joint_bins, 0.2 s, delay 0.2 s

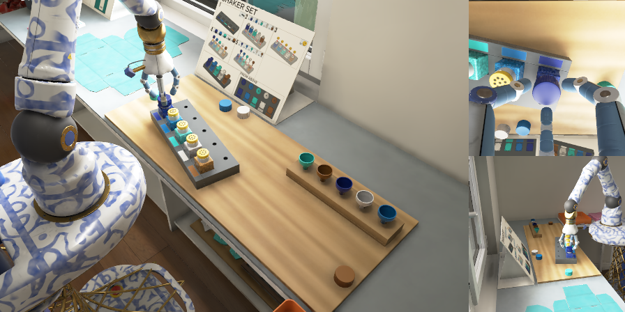R joints -32 32 -2 108 1 40 -30, 442 226 115, -1 -1 -100, 50 86 -1, 48, tips 0 -32 146, 28 16 147, -28 16 147. Torso joints 506. Base. Camera -40 -661 798, 47 55 -69, 75 -66 -2

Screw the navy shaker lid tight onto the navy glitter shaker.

146 128 150 130 110 127 58 86 128 128 128 128 128 128 128 128 128 128 128 128 128
